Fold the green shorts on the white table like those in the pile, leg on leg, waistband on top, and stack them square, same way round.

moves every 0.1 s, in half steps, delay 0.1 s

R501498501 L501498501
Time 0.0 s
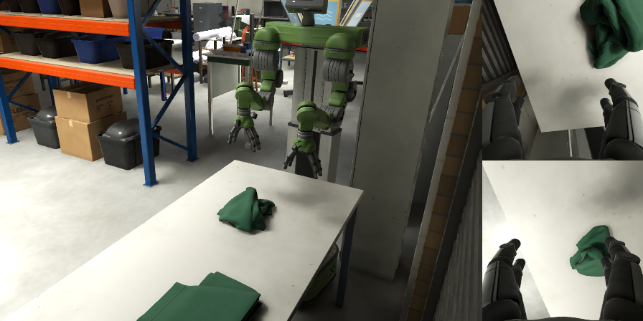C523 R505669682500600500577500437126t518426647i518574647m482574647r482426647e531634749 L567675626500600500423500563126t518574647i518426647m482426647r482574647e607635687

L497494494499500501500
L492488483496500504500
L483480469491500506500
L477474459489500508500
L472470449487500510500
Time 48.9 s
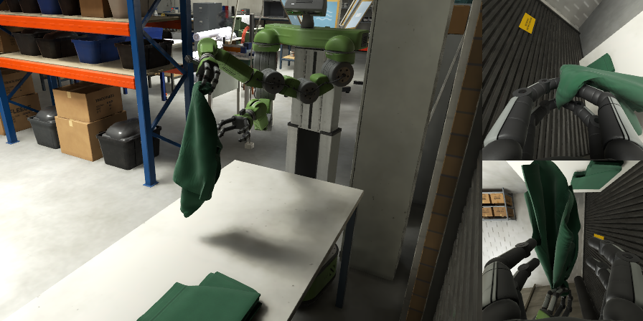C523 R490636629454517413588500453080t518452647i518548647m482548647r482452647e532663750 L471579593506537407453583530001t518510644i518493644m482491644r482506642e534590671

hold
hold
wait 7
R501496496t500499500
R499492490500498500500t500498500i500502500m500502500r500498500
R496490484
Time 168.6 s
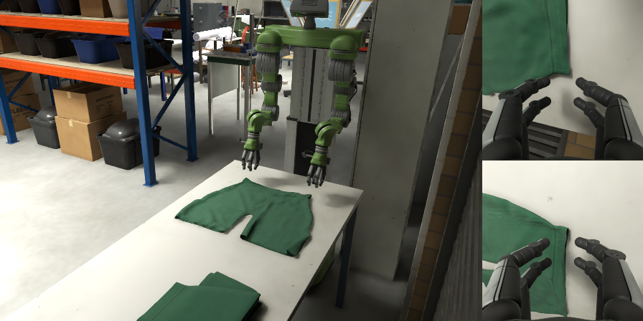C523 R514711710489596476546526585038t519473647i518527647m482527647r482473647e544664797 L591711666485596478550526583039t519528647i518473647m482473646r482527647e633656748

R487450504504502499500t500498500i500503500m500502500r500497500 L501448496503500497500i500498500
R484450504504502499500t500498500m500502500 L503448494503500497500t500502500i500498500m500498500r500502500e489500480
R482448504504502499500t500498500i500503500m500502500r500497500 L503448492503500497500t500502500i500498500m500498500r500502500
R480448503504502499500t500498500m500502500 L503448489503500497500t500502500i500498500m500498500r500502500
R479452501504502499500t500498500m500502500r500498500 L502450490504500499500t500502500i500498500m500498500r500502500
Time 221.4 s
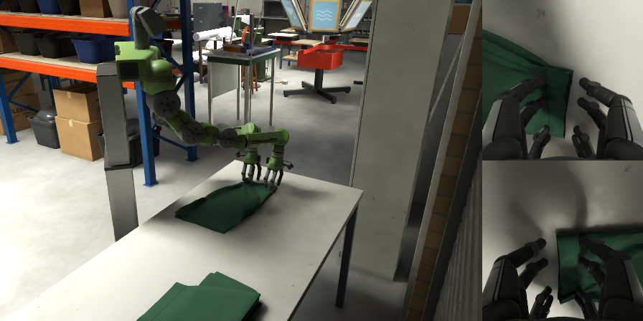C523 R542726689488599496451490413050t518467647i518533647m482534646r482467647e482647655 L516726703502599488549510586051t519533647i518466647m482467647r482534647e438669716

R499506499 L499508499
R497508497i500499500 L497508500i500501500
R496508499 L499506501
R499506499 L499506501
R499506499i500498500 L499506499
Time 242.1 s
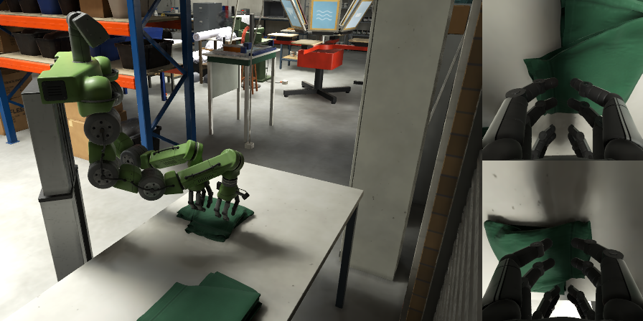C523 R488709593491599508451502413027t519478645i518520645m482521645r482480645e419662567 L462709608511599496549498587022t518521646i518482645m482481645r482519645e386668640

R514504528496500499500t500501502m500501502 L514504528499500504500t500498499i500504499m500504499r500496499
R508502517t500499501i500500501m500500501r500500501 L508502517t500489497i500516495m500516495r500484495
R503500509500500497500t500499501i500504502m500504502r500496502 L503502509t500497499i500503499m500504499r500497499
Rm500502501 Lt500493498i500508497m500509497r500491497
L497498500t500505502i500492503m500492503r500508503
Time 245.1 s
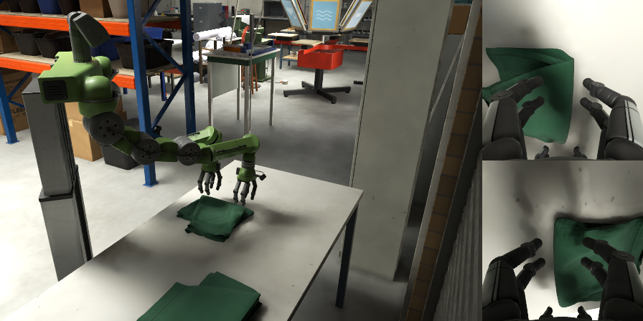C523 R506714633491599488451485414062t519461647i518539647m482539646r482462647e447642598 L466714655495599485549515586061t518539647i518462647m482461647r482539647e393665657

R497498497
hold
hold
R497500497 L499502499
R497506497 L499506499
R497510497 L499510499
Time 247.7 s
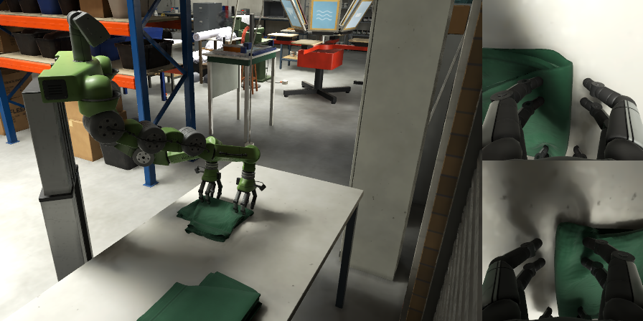C523 R506727633491599488451485414062t519461647i518539647m482539646r482462647e452634601 L466727655495599485549515586061t518539647i518462647m482461647r482539647e392670657

Re494516494 L499504499
L499504499
Li500499500
R496498496i500499500
L496504499
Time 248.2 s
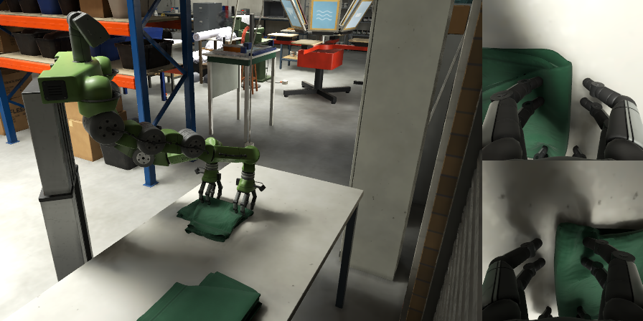C523 R506727633491599488451485414063t519461647i518539647m482539646r482462647e451636601 L466728655495599486549515586061t518539646i518461647m482461647r482539647e392671657

hold
Lt501501501
R494502497
R494504497
R494504497 L496506499
R496506496r500499500 Lt500501500
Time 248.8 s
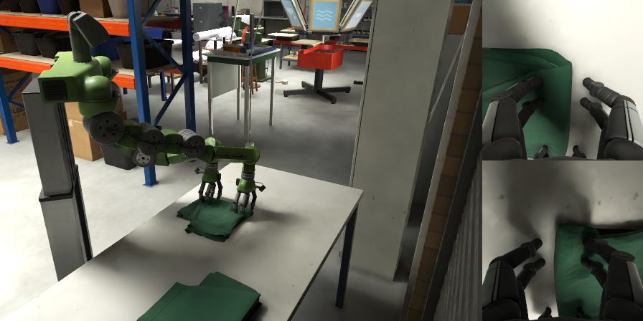C523 R506728632491599488451485414062t519461647i518539647m482539646r482462647e451636601 L466728655495599486549515586062t519539647i518461647m482461647r482539647e392671657

hold
R494504494t500500501r500501500 Lt500498500i500502500m500502500r500498500
Rt500507500i500489499m500489499r500511499 L497506497t500494499i500508499m500508499r500492499
R493504493t500516497i500477495m500477495r500523495 L496506496t500487498i500518497m500518497r500482497
R490504490t500527492i500462488m500463488r500536488 L493506493t500477494i500532491m500532491r500469491
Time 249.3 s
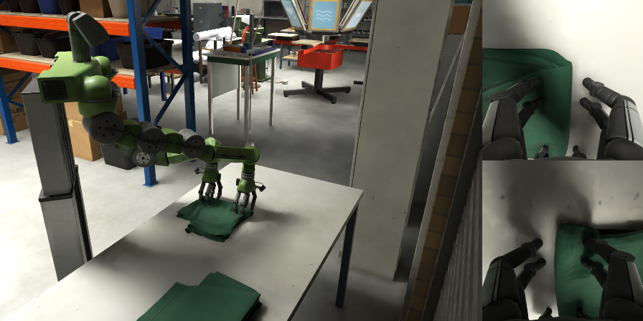C523 R506728633492599488451486414061t518462647i518539647m482539646r482463647e451636601 L466728655495599486549514586061t519538647i518462647m482462647r482538647e392671657

R490502490t500527491i500463486m500464486r500534486 Lt500476494i500532490m500532490r500469490
R492500491t500492503i500512504m500513504r500485504 L494500494500500500500t500505502i500492503m500492503r500509503
R493500493i500524509m500522509r500477508 L494502494t500512505r500519507
R493500493t500482507i500528509m500526509r500474508 L494504494t500515505i500476507m500478506r500522506
R494500491t500495503r500491503 L494502494t500502502i500487504m500488503r500506502
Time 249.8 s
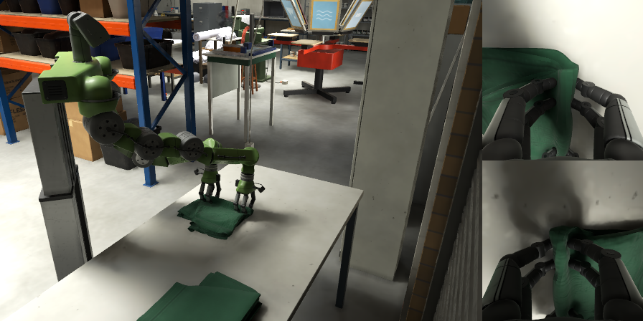C523 R505728631491599488451485414029t518475645i518520645m482521644r482477645e450638600 L465728654495599486549515586031t519525645i518478645m482478645r482523645e391671656

R493504490t500501501i500510502r500502500 L493504493t500500501i500499501m500500501r500497499
R493508490t500509497i500485496m500485496r500515496 L496506493t500490498i500517496m500518496r500482496
R490508490t500521492i500465488m500465488r500531489 L494506491t500479493i500534488m500534488r500468489
R490506490t500522492i500463486m500463486r500530488 Lt500478491i500534486m500534486r500470488
R493502493t500523490i500463482m500463482r500531485 L494502494t500475488i500537481m500536481r500467482
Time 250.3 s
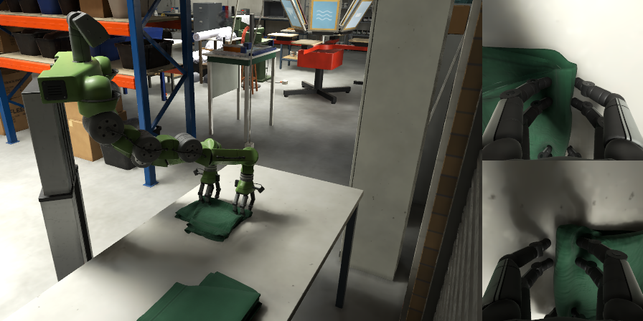C523 R504728630491599488451485414028t518479645i518523645m482523646r482481644e449639599 L464728653495599486549515586022t519519645i518481644m482482644r482516644e391672656

R497500494t500520491i500470484m500470483r500527486 Lt500481492i500526487m500528486r500473487
R494502494i500472485m500471484 L494504494t500483493i500524489m500526487r500474488
R494504494t500518492m500471484 L494506494t500481492i500527486m500528485r500472486
R494506491t500520491i500471483m500469482r500528485 L493506493t500478489i500530483m500531482r500469482
R493506490t500520490i500470482r500529484 L493504493i500530482m500532481r500468481
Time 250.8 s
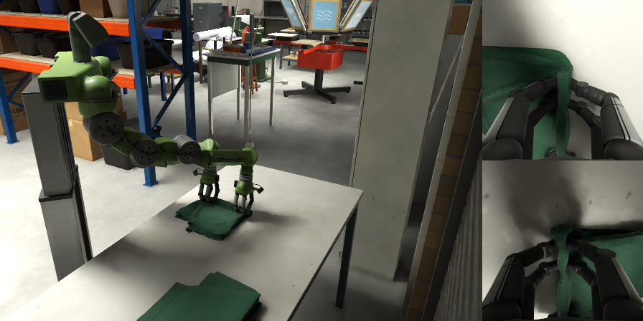C523 R504728629491599488451485414004t519489642i518509642m482510642r482491641e447641598 L464728652495599486549515586006t519513643i518491642m482490643r482511643e390672656

R493506490t500521490m500468481 L493504493t500477488i500531482r500467481
R493506490t500521489i500469481r500530483 L493504493i500531481m500532480
R493508490 L493504493
R493508490t500522488m500467479r500531482 L493504493m500533480
R492506489 L493504493
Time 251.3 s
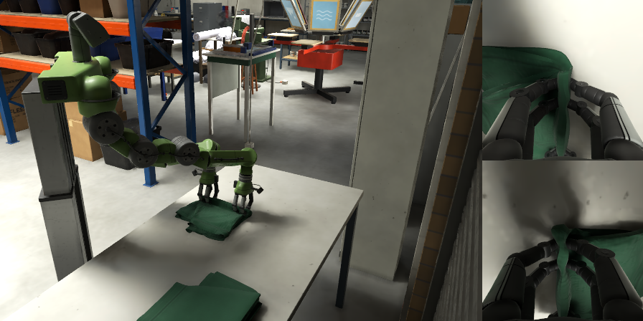C523 R503728628492599488451486414004t519489643i518509643m482510643r482491642e446642597 L463728651495599486549515586005t518512644i518491642m482490643r482511643e390672655

R492506489i500468480
L494504494t500477487i500532481m500533479
L496504496r500466480
hold
hold
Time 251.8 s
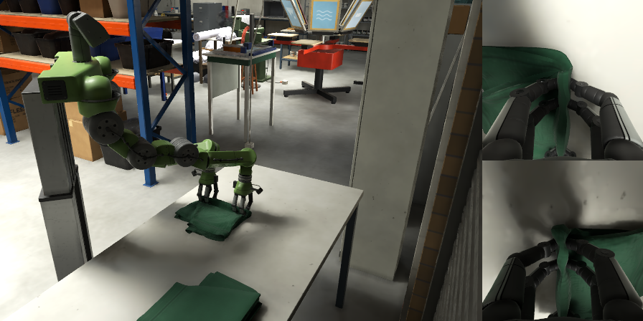C523 R503728627492599488451485414003t519489643i518508643m482510643r482491642e445642596 L463728650495599486549515586005t518512644i518491643m482490644r482511643e389672655

hold
R496496493501498501500 L496496496501500501500
R494484491e493512490 L493484493
R494472491504500499500e485520484 L492472491504500499500e499498499
R493460490506500497500 L493462490506500497500t500476487i500532480
R492452489506500497500 L492454489507500496500
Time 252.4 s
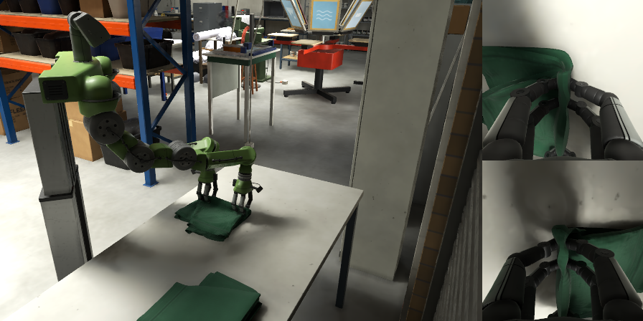C523 R502724626492599490451487414003t519489643i518508643m482510644r482491642e443645594 L462724649495599488549513586005t518512644i518491643m482490644r482511643e389672654

R490448487507500496500m500466478r500531481 L490450487507500496500
R489448486507500496500 L490448484509500497500m500534478
R488450481507500496500 L489450483509500497500r500466479
R489450480509500497500 L488452481509502494500
R486452477510500496500 L488452479509502494500
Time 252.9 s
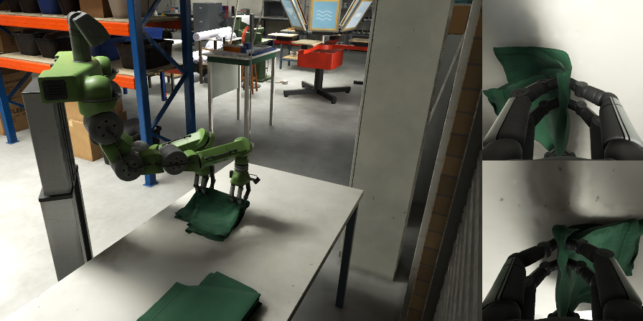C523 R500711623496600497451495413003t519489643i518508643m482510644r482491643e436646587 L460711646499600495549505587005t518512644i518491643m482490644r482511643e386668652

R485452476510500496500 L485452476509500494500
R483454474510500496500 L483454474510500496500
R485454473510500496500 L483456474511500495500
R485456473510500496500 L483456474510500493500
R483454471510500496500t500523488 L482454473509500494500
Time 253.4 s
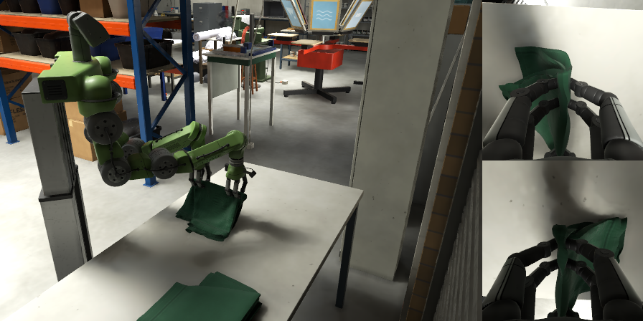C523 R497699616500600506451506413003t519489643i518508643m482510644r482491643e428647580 L457699639505600504549494587005t518512644i518491643m482490644r482511644e383664649

R482454473510500496500 L482454473509500494500
R481452471511502495500 L482452473511502495500
R478450469511502495500i500468479m500466478 L481450471513504493500
R475450466511504495500r500532480 L478450471513506493500
R475450466511506495500e472508474 L478450474511506492500i500532480
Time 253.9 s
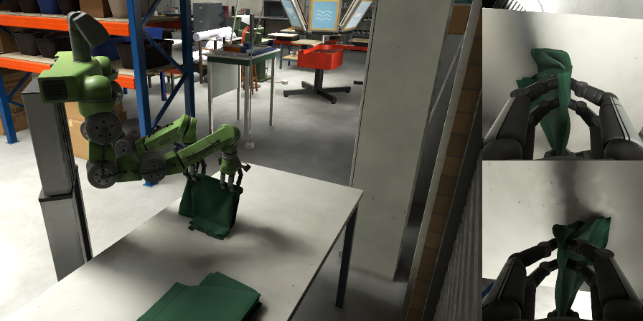C523 R493688610505599516451516414003t519489644i518508643m482510644r482491643e420647572 L453688633510599512550484585005t518512644i518491643m482490644r482511644e379658646

R475454466511506495500e475516477 L479454476510506493500
R475460469511506495500t499524487e478518480 L481460480510508493500
R478468474510508496500e479520484 L483466486510508493500e485474496
R479474478510510496500e480520486 L486474491509510494500e486484497
R476480481509512494500i500467479 L486480497509512494500t500475486r500465478e486492503
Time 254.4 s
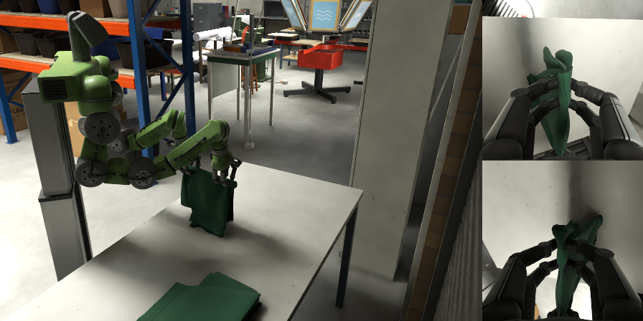C523 R486677601513596526447529421003t518489644i518508643m482509644r482491643e413651566 L448676627519596522554472579005t518512644i518492643m482491644r482511644e375651645

R473482484507514496500m500465478e483508491 L486482503509514494500e484506504
R469484485507516496500t500524486 L486484505507516493500
R466486488507518496500 L486486511506520494500
R465488490507520496500r500533479 L486488514506522494500
R465490490504520496500 L487490515506522494500
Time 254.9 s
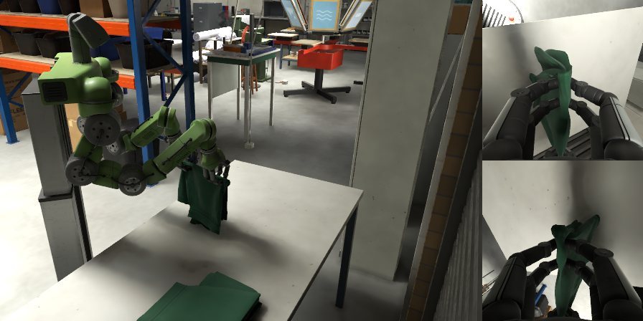C523 R479672598521593530437537431003t518489644i518508643m482509644r482490643e404655563 L445672629527593524563464569005t519512644i518492643m482491644r482512644e371653646

R465492492504520496500 L490492515506522494500
R466494494503520497500 L493494518504520496500e481514512
R469496497503520497500 L493496518503520497500
R469498500503520497500e462502490 L494496520503520497500e479508515
R469498500503520497500 L495498518503520497500
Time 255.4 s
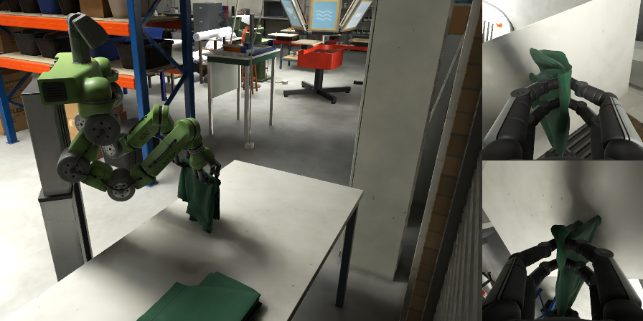C523 R471671596530591529427542445003t518489644i518508643m482509644r482490643e394660561 L444671633535591521573459554005t519512644i518492643m482491644r482511644e366658649

R467496501503520497500 L495498518503520497500e479506512
R470498501501520499500 L494498517503520497500
R469498502501520499500e487502496 L497496517501520496500e479506512
R469498502501520499500 L497496517501520496500
R469498502501520499500 L497498517503520497500
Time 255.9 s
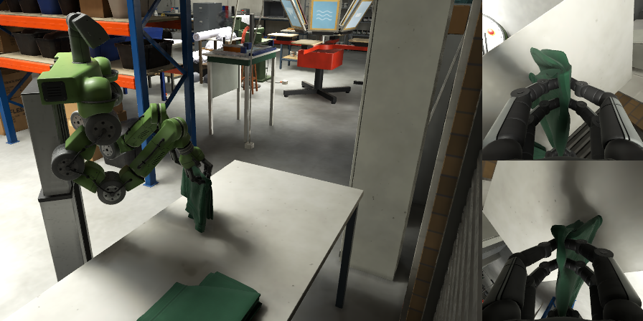C523 R464671596537590524420544460003t518489644i518507643m482508644r482490643e386662559 L444670638541590515581456540005t519512644i518492643m482491644r482511644e361660652

R470498504501518499500 L498498516501520499500
R473500504500516500500 L500498514501518499500
R479500504500514500500 L500498511501514499500
R486498503500512500500 L500498508500510500500
R492498500 L499498504500506500500
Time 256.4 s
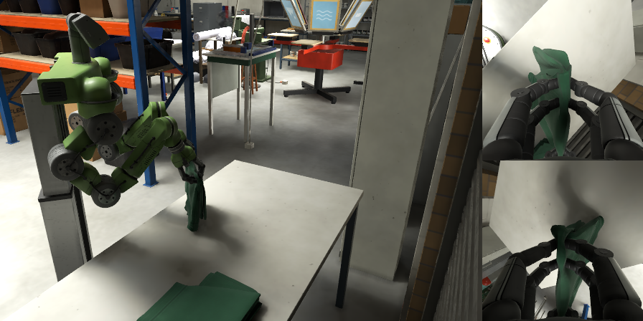C523 R458671597541589519415545473003t518489644i518507643m482508644r482490643e381664556 L444670641544589510585455527005t519512644i518492643m482491644r482511644e359662653

hold
R497500500
hold
hold
hold
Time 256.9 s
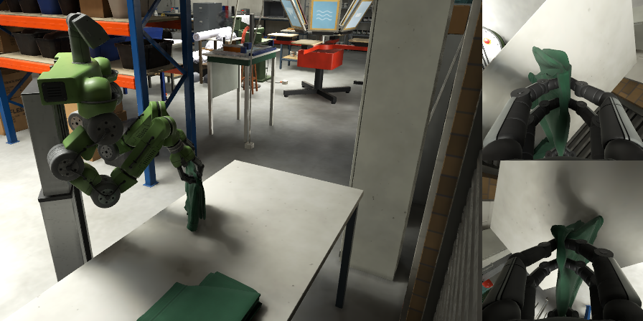C523 R457671597541589518414545474003t518489644i518507643m482508644r482490643e380664555 L444670641544589509586455526005t519512644i518492643m482491644r482511644e359663653

hold
hold
hold
hold
hold
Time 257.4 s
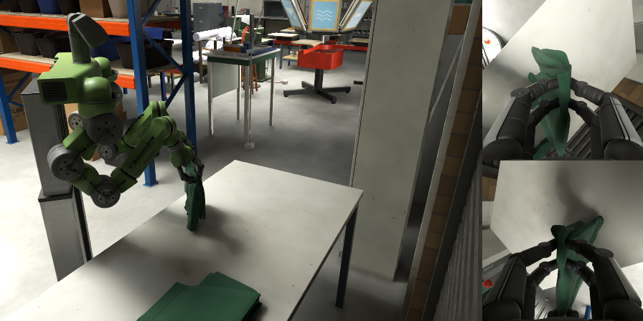C523 R457671597541589518414545474003t518489644i518507643m482508644r482490643e380664555 L444670641544589509586455526005t519512644i518492643m482491644r482511644e359663653

hold
hold
hold
hold
hold
hold
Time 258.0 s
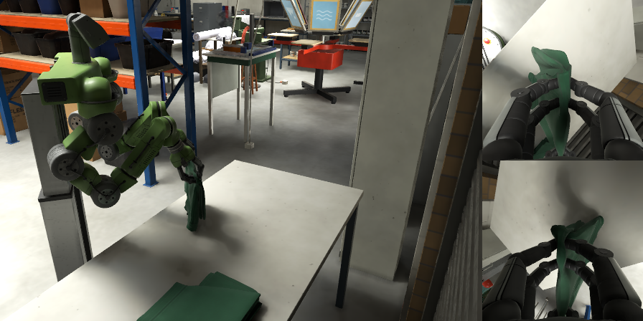C523 R457671597541589518414545474003t518489644i518507643m482508644r482490643e380664555 L444670641544589509586455526005t519512644i518492643m482491644r482511644e359663653

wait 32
B500499496
B501496487
B502493474
B502490463
B503487453
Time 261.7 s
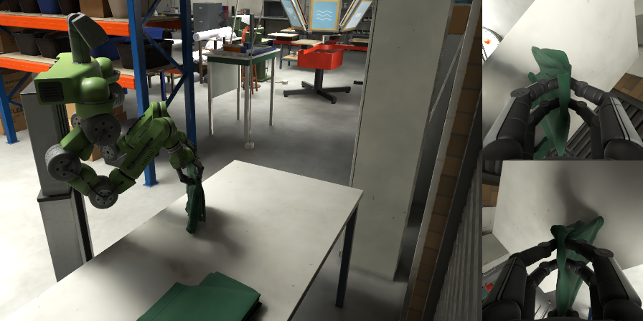C523 R457671591542589516413545478003t518489644i518508643m482508644r482490643e379664553 L446670636545589506587455521005t519512644i518492643m482491644r482511644e361663651

B504484444
B504482435
B504481428
B504480424
B504478421
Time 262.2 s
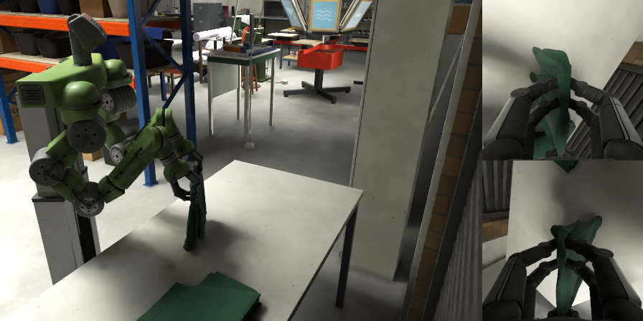C523 R457671559545589506411545498003t518489644i518508643m482508644r482490643e372664541 L456670605545589497589455501005t519512644i518492643m482491644r482511644e376663641

B504477418
B504478418
B504479421
B504480425
B504481430
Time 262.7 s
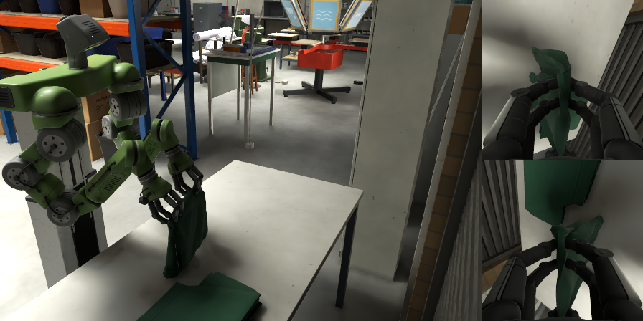C523 R445671519545589493414545524002t518489644i518507643m482508644r482490643e359664527 L458670564542589484586455475004t519512644i518492643m482491644r482511644e391663622

B504483436
B503484444
B503487454
B502490465
B502494475
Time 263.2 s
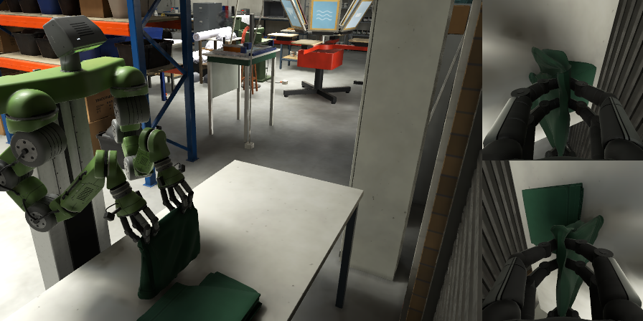C523 R430671495542589484421545541003t518489644i518507643m482508644r482490643e346664519 L451670535538589476579455458004t519512644i518492643m482491644r482511644e399663605

B501497487
hold
hold
hold
hold
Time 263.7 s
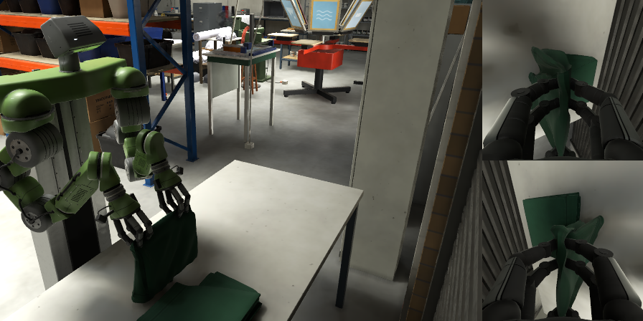C523 R427671491542589483422545544002t518489644i518507643m482508644r482490643e344664518 L450670531537589474577455456004t519512644i518492643m482491644r482511644e400663601

hold
hold
hold
hold
L499498501
R496498493 L494500491
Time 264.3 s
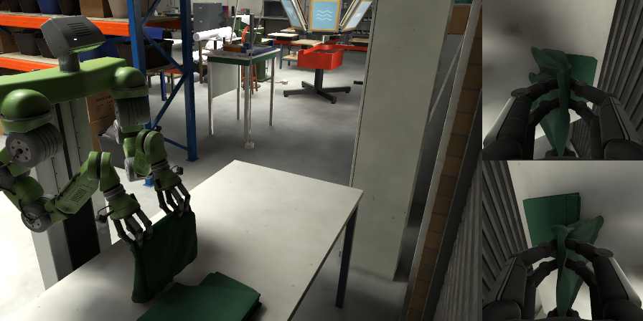C523 R427671491542589483422545544002t518489644i518507643m482508644r482490643e344664518 L450670531537589474577455456004t519512644i518492643m482491644r482511644e400663601

R495496483499502501500 L492500483501500501500
R493498473 L491500473
R492500466500500503500 L491500467501498501500
R495500463 L494500462503500503500
R499498462501500504500 L498500463501500504500
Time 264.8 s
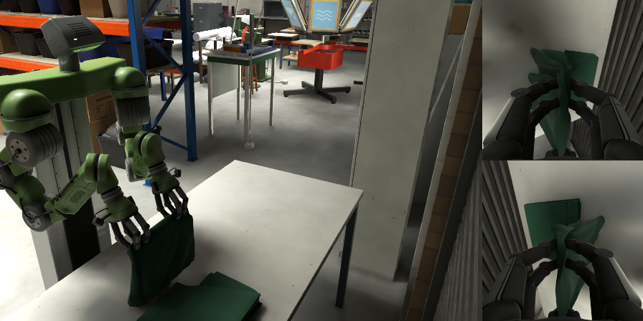C523 R426671486540590482422544544002t518489644i518507643m482508644r482490643e345663519 L449671526537590475578456456004t519512644i518492643m482491644r482511644e401661597

R506500463501500504500 L505500465501500504500
R513502468501500504500 L512502469501500504500
R519504471503500506500 L520504469501500504500
R523504469503500506500 L524506471503502506500
R527506471503502506500 L529508472503502506500
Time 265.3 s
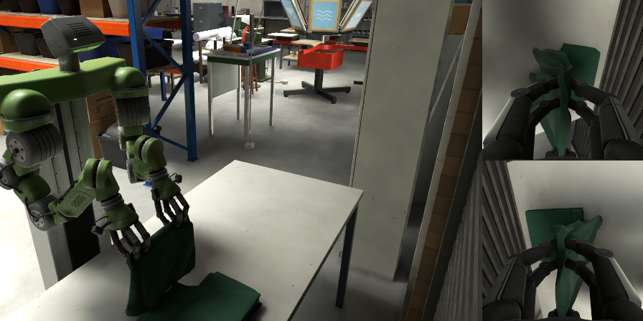C523 R428671478537591484420540544002t518489644i518507643m482508644r482490643e352661516 L450671518533592478580460455004t519512644i518492643m482491644r482511644e405658589

R532510472503502506500 L531508475503500506500
R531512478503500506500 L531512478503500506500
R530514482503500506500 L530514482503500506500
R530516485503500506500 L529518483504500507500
R528520486504500507500 L528520486504500507500
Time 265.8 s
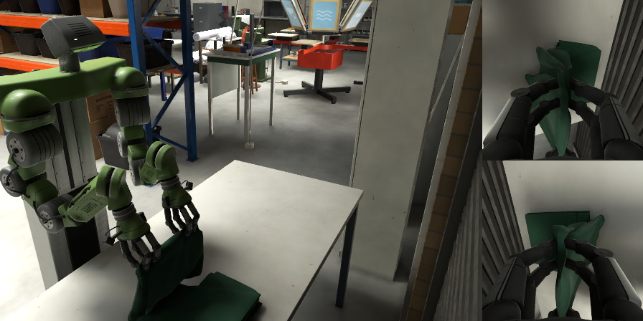C523 R437675470531594487418533546002t518489644i518507643m482509644r482490643e362658510 L459675510527594481582467454004t519512644i518492643m482491644r482511644e411656580

R528524486504500507500 L528522486504500507500
R529524483504502507500 L530524485504500507500
R529522483503502509500 L529524483504500507500
R529520483501500507500 L528522486504500507500
R528520486503500506500 L528520486504502507500
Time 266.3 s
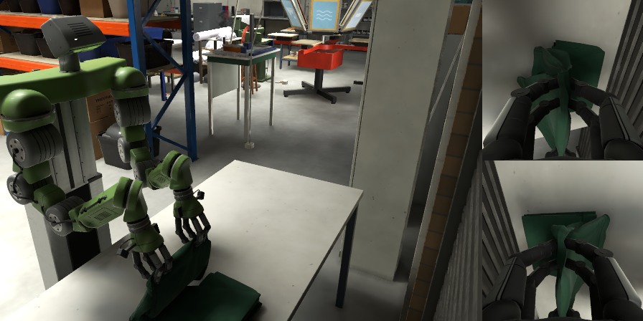C523 R444681466523597491416525548002t518489644i518507643m482509644r482490643e371657505 L467682506520597486585475453004t519512644i518492643m482491644r482511644e417655573

R528520486504500507500 L528520486503500506500
R527522485504500507500 L527522485503500506500m500534478
R527524485503500506500 L527524485504500507500
R527524485503502506500 L528524486504500507500
R527522485503500506500 L528522486503500506500r500465478
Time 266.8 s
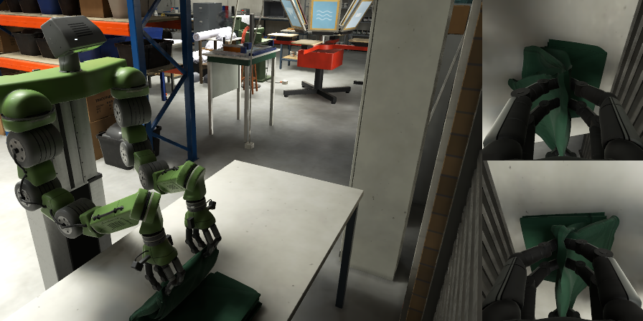C523 R451687462517598494414518548002t518489644i518507643m482509644r482491643e380656500 L474687502515598489586482452004t519512644i518492643m482491644r482511644e424653567

R526522486503500506500i500467478 L526522486503500506500
R526524486503500506500 L526524486503500506500
R527524488503500506500r500533479 L527524488503500506500
R526524486503500506500 L527524488503500506500i500532479
R526526486503500506500 L526524486501500504500
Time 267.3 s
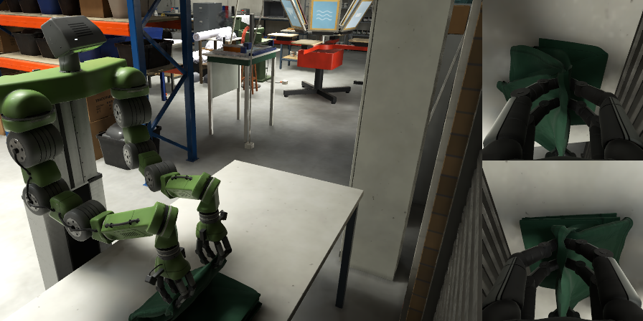C523 R459694458511599497413511548002t518489644i518507644m482509644r482491643e388655495 L481694498508599493587489452004t519512644i518492643m482490644r482511644e431651561

R526526486501502504500 L526526486501502504500
R526526486501502504500 L526526486501500504500
R524524488501500504500 L526524486504500504500
R526524486501500504500 L524526488504500504500
R526526486503500503500 L524524488501500504500
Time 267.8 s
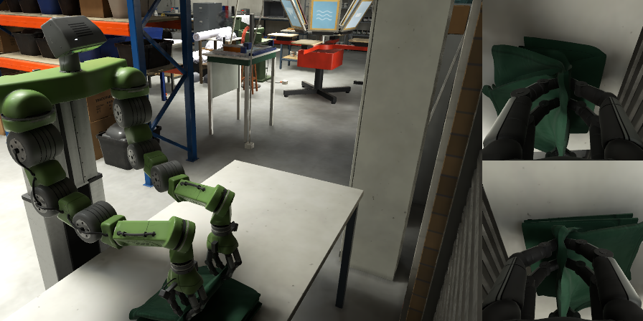C523 R466702453505600500413504549002t518489644i518507644m482509644r482491643e397653491 L489702493503600496587496451004t519512644i518492643m482490644r482510644e438648555

R521524488503500503500 L523524489500500503500
R519520490500500503500 L521520490501500501500
R514516492500500503500 L516516493501500501500
R511512495 L511510495
L504506499
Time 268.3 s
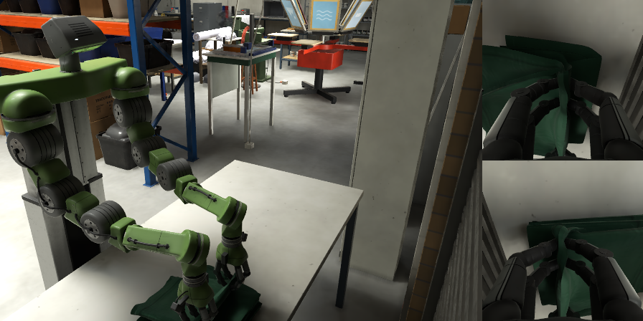C523 R472708450502600501413501549002t518489644i518507644m482509644r482491643e404650487 L494708490500600499587500451004t519512644i518492643m482490644r482510644e444643550

L500500503500500500500
hold
hold
L499498501
hold
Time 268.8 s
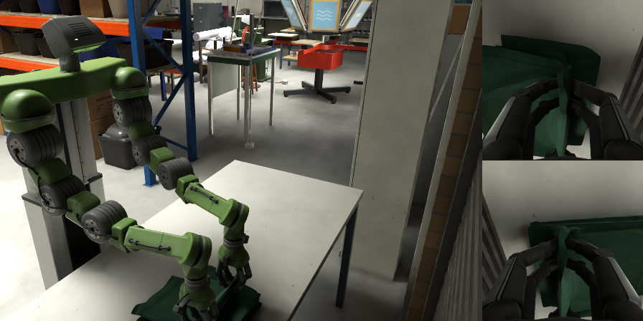C523 R473710449501600502413500549002t518489644i518508644m482509644r482491643e405650486 L495710489499600499587500452004t519512644i518492643m482490644r482510644e445642549

R500500503
hold
R500498503
hold
hold
hold
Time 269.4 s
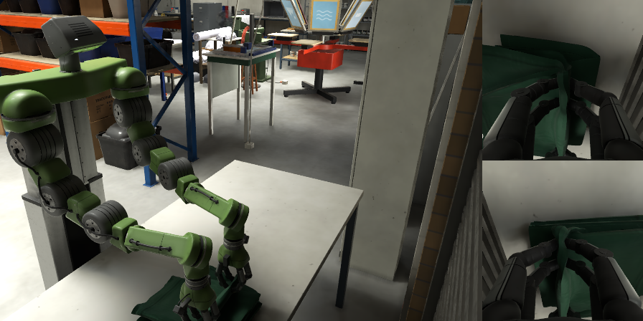C523 R473710449501600502413500549002t518489644i518508644m482509644r482491643e405650486 L496710489499600499587500451004t519512644i518492643m482490644r482510644e445642549

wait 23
R504504499 L506504500
R511512495 L513512496499502499500
R519516490499500499500 L517516492497500497500
R523518489499500496500 L521518490497500497500
R521516490499500496500 L521518490497500497500
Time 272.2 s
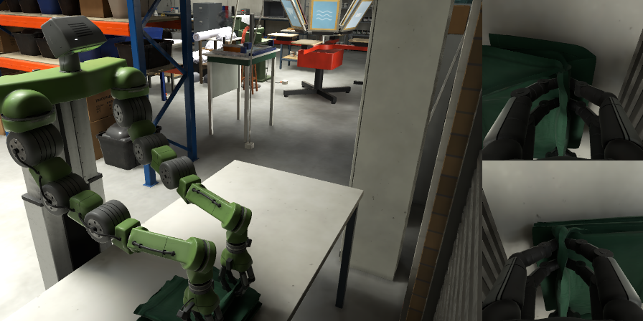C523 R476712448501600501413501549002t518489644i518508644m482509644r482491643e407649485 L498712488500600498587499451004t519512644i518492643m482490644r482510644e447641547

R516514493499500496500 L516514493
R509510494497500497500 L509510497499500496500
R504510496497500497500t501522488i500470481m500468480r500530482 L504508499t500477488i500530482m500532480r500468480
R506506497497500497500t501517491i500475486m500474485r500525487 L504506499497500497500t500480490i500527485m500529483r500471483
R507504496497500497500t501516493i500478488m500476487r500522489 L507502499497500497500t500481491i500525487m500527485r500473485
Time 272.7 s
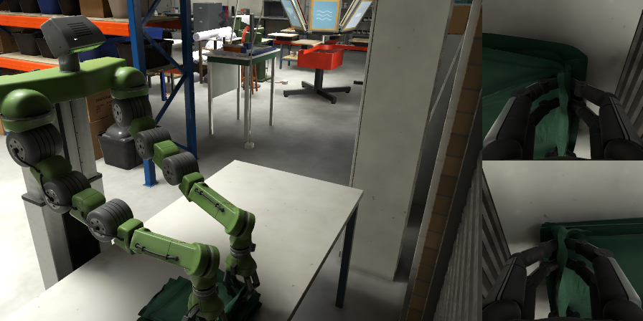C523 R480715446504600500413504549003t518489644i518508644m482509644r482490644e410647483 L502715485502600497587496451004t519512645i518492643m482490644r482511644e451635544

R509504494499500496500t500511496i500485493m500483492r500516493 L507502499499500496500t500486494i500517492m500520490r500480490
R507502496499500496500t500501500i500499500m500497499r500503500 L507500499499500496500t500497499i500502500m500504498r500495498
R504502499497500497500t500491501i500512502m500511502r500490502 L504500499497500497500t500508501i500488503m500490502r500509502
R503502500497500497500t500495501i500510503m500508502r500493502 L504500499497500497500t500506501i500490503m500491502r500507501
R503500500497500497500t500490501i500515502m500514502r500487501 L503500500t500511501i500484503m500486502r500512501
